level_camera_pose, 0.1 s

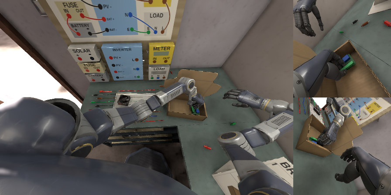R 516 514 325, -8 87 48, -75 -37 55, 56, tips 15 12 124, 21 82 125, 4 82 126, -12 83 121, -27 85 109. L 330 616 339, 0 100 0, -99 0 17, 5, tips 15 -34 124, 21 -55 126, 3 -53 125, -12 -52 121, -27 -50 109. Base. Head 20 55. Camera 664, 0 83 56, 100 0 0
R629629331492587548425463555056t500500500i500500500m500500500r500500500l500500500 L583654335500600500401500517005t500500500i500500500m500500500r500500500l500500500 B500500500 E500500

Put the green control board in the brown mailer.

Rl499501500 L583660335500600500401500517000t499486495i499509497m501503498r500502499l500499500
